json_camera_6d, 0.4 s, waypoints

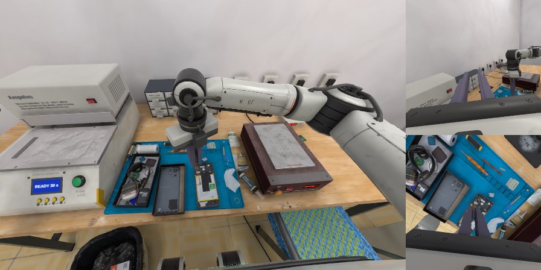R -25 89 453, 0 70 72, 85 -38 37, 9. L -370 -52 226, 62 -57 54, 79 44 -43, 24. Base. Head -5 46. Camera 480, 0 -70 -72
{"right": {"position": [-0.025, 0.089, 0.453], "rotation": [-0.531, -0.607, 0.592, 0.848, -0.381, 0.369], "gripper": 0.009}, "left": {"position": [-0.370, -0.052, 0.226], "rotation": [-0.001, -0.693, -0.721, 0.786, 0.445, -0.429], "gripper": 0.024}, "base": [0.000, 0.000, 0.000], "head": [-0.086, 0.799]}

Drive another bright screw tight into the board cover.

{"right": {"position": [-0.024, 0.087, 0.454], "rotation": [-0.999, -0.037, 0.037, 0.053, -0.717, 0.695], "gripper": 0.000}, "left": {"position": [-0.370, -0.052, 0.226], "rotation": [-0.001, -0.693, -0.721, 0.786, 0.445, -0.429], "gripper": 0.024}, "base": [0.000, 0.000, 0.000], "head": [-0.086, 0.798]}
